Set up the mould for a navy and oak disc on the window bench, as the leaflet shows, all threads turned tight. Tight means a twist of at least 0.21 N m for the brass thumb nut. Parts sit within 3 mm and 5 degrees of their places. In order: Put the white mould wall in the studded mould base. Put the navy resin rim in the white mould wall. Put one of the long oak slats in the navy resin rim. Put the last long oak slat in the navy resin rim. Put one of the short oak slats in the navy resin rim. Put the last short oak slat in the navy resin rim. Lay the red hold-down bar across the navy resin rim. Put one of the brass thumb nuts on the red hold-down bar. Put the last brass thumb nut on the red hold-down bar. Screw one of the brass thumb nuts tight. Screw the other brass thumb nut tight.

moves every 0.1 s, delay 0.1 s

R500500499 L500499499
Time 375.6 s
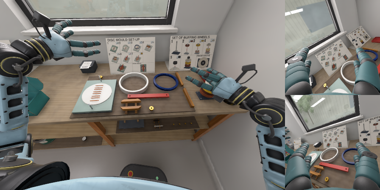C549 R559557328450507586583532545112t519434631i519566631m481566631r481434631e601603224 L441531350545507589581539456112t519566631i519434631m481434631r481566631e389588264

B502504504
B508513513
B515525525
R495499502 B521537537
B525546546
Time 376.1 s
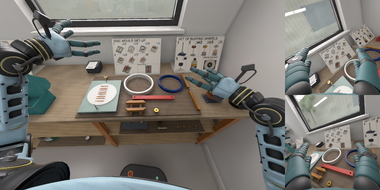C549 R558558328450507586583533546112t519434631i519566631m481566631r481434631e601603222 L440530351545507589581540456112t519566631i519434631m481434631r481566631e390588265

B528552552
B529554553
B528552551
B525546546
B520537538
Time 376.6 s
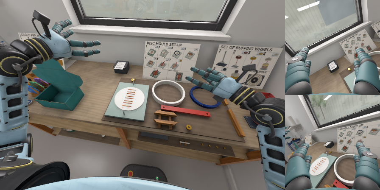C549 R559557328450507586583532545112t519434631i519566631m481566631r481434631e604603219 L441531350545507589581539456112t519566631i519434631m481434631r481566631e393587263

B514526526
B508513513
hold
hold
hold
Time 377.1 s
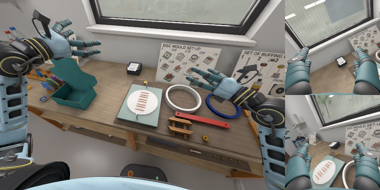C549 R559557327450507586583532545112t519434631i519566631m481566631r481434631e601603223 L441530350545507589581539456112t519566631i519434631m481434631r481566631e389587264

L498501500
hold
hold
hold
hold
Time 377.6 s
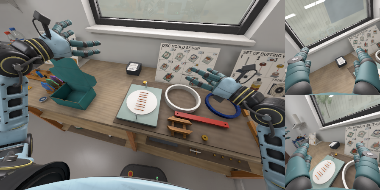C549 R559557328450507586583532545112t519434631i519566631m481566631r481434631e601603223 L441531350545507589581539456112t519566631i519434631m481434631r481566631e389588264

hold
hold
hold
Le491492494
Le481481485
Le473470478
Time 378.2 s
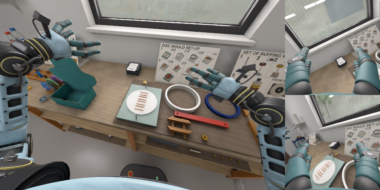C549 R559557328450507586583532545112t519434631i519566631m481566631r481434631e601603223 L441531350545507589581539456112t519566631i519434631m481434631r481566631e389587263

Le472465476
Le475463477
Re510492496 Le482471483
Re522479490
Re532468486
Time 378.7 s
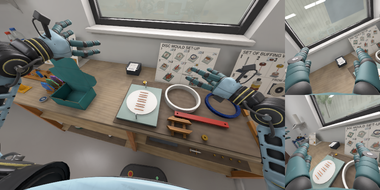C549 R559557328450507586583532545112t519434631i519566631m481566631r481434631e601602223 L441531350545507589581539456112t519566631i519434631m481434631r481566631e379574255

Re535460485
Re534457486
R501501499499500505500t500512500i500488500m500488500r500512500e524466489 L502501499498501495500t500488500i500512500m500512500r500488500
R502504500495500514500 L507504501494504487500
R505507502491500526500t500511500i500489500m500489500r500511500 L513509503488508475500t500489500i500511500m500511500r500489500
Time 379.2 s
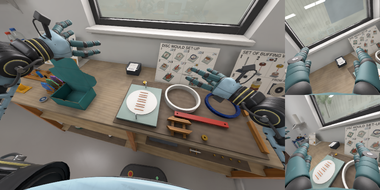C549 R559558328450507586583533545112t519436631i519564631m481564631r481436631e614588218 L441531350545507589581538456112t519564631i519435631m481435631r481565631e378573254

R508511503486500539500t500510499i500490499m500490499r500510499 L520513505482512464500t500489499i500510499m500510499r500490499
R511515504483500550500t500511500i500490500m500490500r500510500 L525516506476515454500t500489500i500511500m500511500r500489500
R512518505480500558500t500511500i500489500m500489500r500511500 L529517506471517447500t500489500i500511500m500511500r500489500
R512520505479500563500t500512500i500489500m500489500r500511500 L531517506467518443500t500488500i500512500m500512500r500488500
R512520505479500566500t500512500i500489500m500489500r500511500 L532516507464518442500t500488500i500512500m500512500r500488500
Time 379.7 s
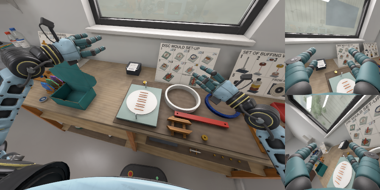C549 R562562330449495586551579534076t519455631i519547631m481547631r481453631e608595214 L449536352562502579578482440075t519545631i519453631m481453631r481547631e381579257

R512520505479500567500t500511500i500489500m500489500r500511500 L533513507463519442500t500488500i500511500m500511500r500489500
R513520505480500567500t500512500i500489500m500489500r500511500 L533511506462519443500t500488500i500512500m500512500r500488500
R512520505481500568500t500512500i500488500m500488500r500512500 L533509506461520444500t500488500i500512500m500512500r500488500
R513520504483500568500t500505500i500488500m500488500r500512500 L533507506460521445500t500495500i500512500m500512500r500488500
R512520504484500568500t500506500i500494500m500494500r500506500 L533505506459522446500t500495500i500505500m500505500r500495500
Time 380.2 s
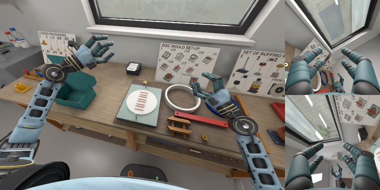C549 R567570332463478590462592507043t519472631i519532632m481532632r481468632e593606210 L463541355575482564514410458042t519527631i519469631m481469631r481531631e393593263

R513521504486500568500i500494500m500494500r500506500 L533503505458523447500t500497500i500506500m500506500r500494500
R512520504487500569500t500504499i500495499m500495499r500505499 L533501505458523448500t500496499i500505499m500505499r500495499
R513520504489501569500t500509497i500486496m500486496r500514496 L534499505457524449500t500491497i500513496m500513496r500487496
R513521504490501569500t500501500i500498500m500498500r500502500 L534498505457525449500t500499500i500502500m500502500r500498500
R513522505491502570500 L534496506457526450500
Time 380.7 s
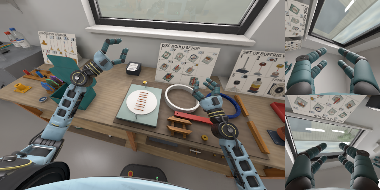C549 R573578335489472595402519494025t519480630i519521631m481521631r481479631e589608207 L477542358572461557441422521024t519520630i519479631m481479631r481521631e406601268

R512521505493503570500 L534496505457527450500
R512521505495505570500 L534494506456527451500i500497501m500497501r500503501
R512520505496506569500t500499500i500501500m500501500r500499500e465514510 L534495505456528452500t500501500
R512520505498508569500e463513513 L535494505455528452500
R513520505499510569500e458513517 L535496506455529453500
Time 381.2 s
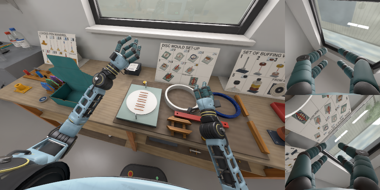C549 R579587337517484597432427500026t519479631i519521631m481521631r481479631e577613209 L491540361562449560432504573026t519521631i519479631m481479631r481521631e415603274

R513520506500512569500e451512521 L537497506454529454500
R513520506501515568500e446510527 L537500506453528455500
R513520506502517568500e447506532 L538503506451527456500
R513521506502520567500e447501538 L538509506449526457500
R514521506501522566500e458498543 L540516506447524458500
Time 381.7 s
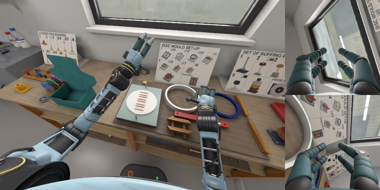C549 R585596340537512592523403503027t519479631i519521631m481521631r481479631e558618218 L505539364554453570492580559027t519521631i519479631m481479631r481521631e426602281

R514522506500526565500e474496547 L541525506445521460500
R515522507499529564500e494495549 L542536506442518463500
R515521506498531559500e502493550 L542547506441513466500
R515519505496531553500e507491549 L541558506440508471500
R513515504495528543500e504489545 L539566505442503476500e548501490
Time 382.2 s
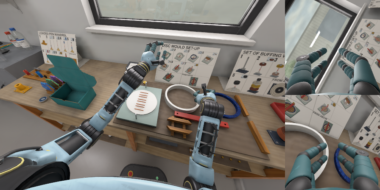C549 R592606342541549577589459479027t519479631i519521631m481521631r481479631e549616236 L522551368557483580551584482027t519521631i519479631m481479631r481521631e443603282

R510511503495523533500e504489537 L536572504445498482500e546496491
R506507502496516522500e504492525 L533575503449493487500e539491497
L530576502451488492500e531485506
L527576502454484496500e525478515
L525576501456480499500e522470523
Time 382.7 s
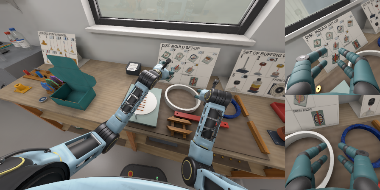C549 R595612344534570563588499453027t519479631i519521631m481521631r481479631e550613249 L537582370556530577570533437027t519521631i519479631m481479631r481521631e460602279

L520569501462478501500e520465525
R499500499500500500500 L514557501469480502500e518464524
L508539501478485502500e514470519
R499499499 Le509480512
L500507500
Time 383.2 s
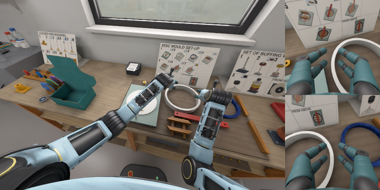C549 R595612343534571562588500452027t519479631i519521631m481521631r481479631e550613249 L545610371536567564586502449027t519521631i519479631m481479631r481521631e468589287

hold
hold
L499499499500500500500
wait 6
R498498498 L498499498
hold
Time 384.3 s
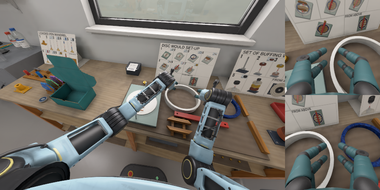C549 R595612343534571562588500452027t519479631i519521631m481521631r481479631e550613249 L546612371534571562588500452027t519521631i519479631m481479631r481521631e469587288

hold
L498499499
hold
hold
R499510499 L498509499
R498520499 L497519499
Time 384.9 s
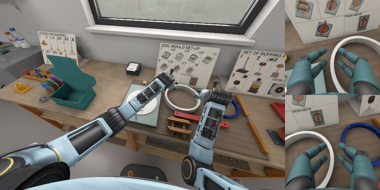C549 R595612343534571562588500452027t519479631i519521631m481521631r481479631e550613249 L545612371534571562588500452027t519521631i519479631m481479631r481521631e469587288

R498526499 L497525499
R498525499 L498524499
R499522499 L499521499
R499517499 L499517499
R499511499 L499510499
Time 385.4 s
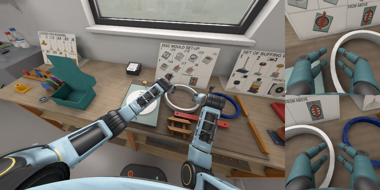C549 R595621343534571562588500452027t519479631i519521631m481521631r481479631e549614245 L545621371534571562588500452027t519521631i519479631m481479631r481521631e468590287

hold
hold
Rt500505500i500495500m500495500r500505500 Lt500495500i500506500m500506500r500494500
hold
Rt500505500i500495500m500495500r500505500
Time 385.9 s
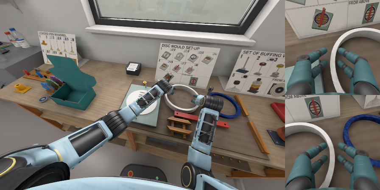C549 R595624343534571562588500452023t519481631i519520631m481520631r481480631e549614244 L545623371534571562588500452023t519519631i519481631m481480631r481520631e469590286

Rt500505500i500495500m500495500r500505500 Lt500495500i500506500m500506500r500494500
Rt500505500i500495500m500495500r500505500 Lt500495500i500506500m500506500r500494500
Rt500505500i500495500m500495500r500505500 Lt500495500
Rt500505500i500495500m500495500r500505500 Lt500495500i500506500m500506500r500499500
Rt500505500i500495500m500495500r500501500 Lt500495500i500506499m500501499
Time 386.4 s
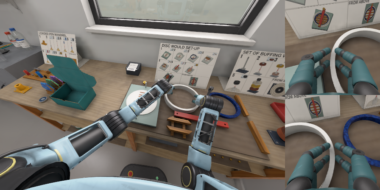C549 R595624343534571562588500452008t519488631i519513631m481513631r481486631e549614244 L545623371534571562588500452007t519512631i519489631m481487632r481513632e469590286

Rt500505500i500495500m500500499 Lt500495500i500506500
Rt500505500i500495500m500500499r500500499 L499500499t500495500i500505500m500500499r500499499
R499496499t500504500i500495500 L499497499t500499500i500501500m500503499r500496499
R499482499t500505497i500491496m500488496r500512496 L499482499t500494497i500510495m500513495r500487495
R499464499t500513492i500479487m500475488r500525488 L498464499t500498498i500504497m500507498r500493498
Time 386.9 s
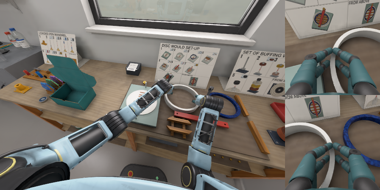C549 R595623343534571562588500452000t519494632i519508632m481513631r481486631e549614244 L545623371534571562588500452000t519507631i519493632m481487631r481513632e468590286

R498446499t500508495i500487492m500483493r500517493e507492525 L497446499t500496497i500507496m500510496r500490496e496485514
R494438499t500501499i500498498m500494498r500506498e507489531 L493438498t500499499i500503498m500506498r500494498e492482519
R481440498500498500500t500499500i500499499e505489528 L480440495500498500500e483489517
R467449498500496500500e507492521 L463449491499496500500e475500511
R451465497500495500500i500498499e500496509 L446466487499495500500e466515503
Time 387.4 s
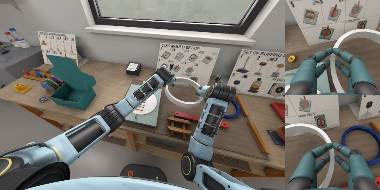C549 R592602343533571562588500453000t519494630i519507630m481512631r481487631e550611252 L541602370533571563588500453000t519507630i519494630m481488631r481513632e466586291

R441480497500494500500e500500500 L435481485500494500500e462525494
R435492496500493500500e497502495 L429493484500493500500
R433497496500492500500e495502493 L427498484500492500500
R432500496500492501500t500502500e499502496 L427500484499492501500
R432500497500492501500i500497499e498500499 L427500483499492501500
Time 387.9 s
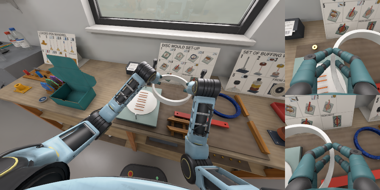C549 R568596342528570565592500461000t519493630i519507630m481512631r481487631e550611253 L515595365529570565592499461000t519507630i519494630m481488631r481513632e450595289

R432500497500492501500e500499503 L428500483499492501500
R432500496500492501500t500502499e496497505 L428500483500492501500
R432502496500492500500e495496506 L428502483500492501500
R434506496500493500500e496496507 L430506484500493501500
R442520497500493501500e498500499 L439520486500494501500
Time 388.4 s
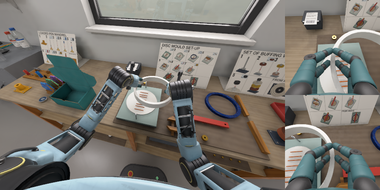C549 R541596342521570568595500470000t519494630i519507630m481512631r481487631e549611253 L486596358521570568596499471000t519507630i519494630m481488631r481513632e431603281

R454535497500494501500e499504489 L451535488499495501500
R471545497e502508481 L469544492499496501500
R485545497e505509480 L484543495
R495532498 L494531496
hold
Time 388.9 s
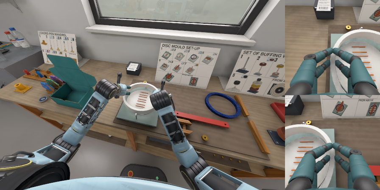C549 R526610341518570569597500476000t519494630i519507630m481512631r481487632e550613249 L470610355517571568597500476000t519507630i519494630m481488631r481513632e418607267

L500505498
hold
hold
hold
hold
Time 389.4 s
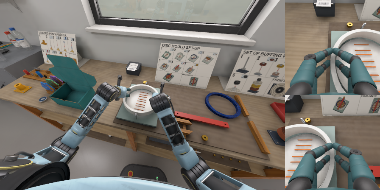C549 R525613341517570569597500476000t519494630i519507630m481512631r481487632e550614247 L470613355517571568597500476000t519507630i519494630m481488631r481513632e417608265

hold
hold
R501500498 L501499498501500500500
R502500497502500500500 L503499498502500499500
R503501497 L504501497503500499500
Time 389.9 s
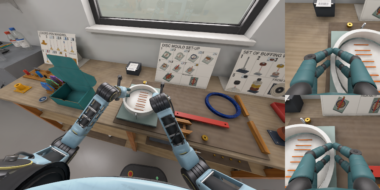C549 R525613341517570569597500476000t519494630i519507630m481512631r481487632e550614247 L470613355517571569597500476000t519507630i519494630m481488631r481513632e417608265

R503502497 L503502498
R502504498 L502504498
R501505499 L501504499
R500505499 L500505499
R500505499 L500505498
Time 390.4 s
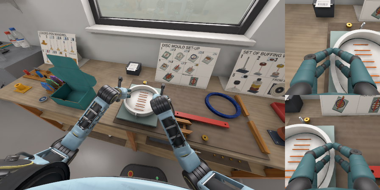C549 R526615341517569570597500476000t519494630i519507630m481512631r481487632e551614245 L471614355517569570597500476000t519507630i519494630m481488631r481513632e417609263

R500505499 L500505498
R501505499 L501504498
R501504498 L501503499
hold
hold
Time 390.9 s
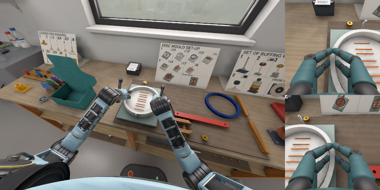C549 R526616341517569570597501476000t519494630i519507630m481511631r481487631e552615245 L471617355517569570597500476000t519507630i519494630m481488631r481513632e417609262

R501502499
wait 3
Rm500494498
hold
hold
R501501499501500499500t500500499i500498499m500495498r500505498 Lt500499500i500501499m500505498r500495498
Rt500495500i500504500m500501499r500500499 L501500499501500500500t500505500i500495500m500500499r500500499
Rt500489501i500511501m500507500r500495500 Lt500511501i500488501m500494500r500505500
R502499499499500500500t500487501i500513501m500509500r500493500 L501497499500500500500t500512501i500487501m500492500r500507500
